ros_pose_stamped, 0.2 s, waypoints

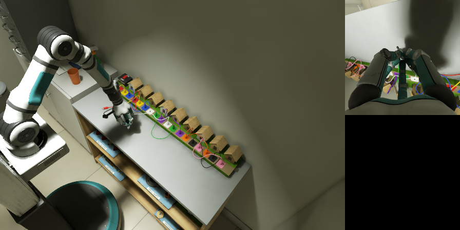R 524 -61 93, 4 -36 -93, 89 44 -13, 12, tips 0 -14 147, 13 -4 147, 9 11 147, -8 11 147, -13 -4 147. Base. Camera 15 -776 1203, 51 39 -77, 66 -75 6
pose: {position: {x: 0.5239, y: -0.0607, z: 0.0929}, orientation: {x: 0.511, y: 0.840, z: -0.144, w: 0.112}}
gripper: {position: 0.0118}
thumb: {thumb_x: 0.0000, thumb_y: -0.0136, thumb_z: 0.1469}
index: {index_x: 0.0126, index_y: -0.0040, index_z: 0.1469}
middle: {middle_x: 0.0085, middle_y: 0.0113, middle_z: 0.1467}
ring: {ring_x: -0.0082, ring_y: 0.0113, ring_z: 0.1471}
little: {little_x: -0.0128, little_y: -0.0040, little_z: 0.1468}
base: {forward: 0.0000, left: 0.0000, turn_left: 0.000}

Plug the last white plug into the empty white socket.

pose: {position: {x: 0.6194, y: -0.0632, z: 0.0979}, orientation: {x: 0.580, y: 0.788, z: 0.105, w: 0.178}}
gripper: {position: 0.0087}
thumb: {thumb_x: 0.0000, thumb_y: -0.0136, thumb_z: 0.1470}
index: {index_x: 0.0128, index_y: -0.0041, index_z: 0.1470}
middle: {middle_x: 0.0066, middle_y: 0.0115, middle_z: 0.1462}
ring: {ring_x: -0.0060, ring_y: 0.0106, ring_z: 0.1453}
little: {little_x: -0.0131, little_y: -0.0040, little_z: 0.1470}
base: {forward: 0.0000, left: 0.0006, turn_left: 0.000}
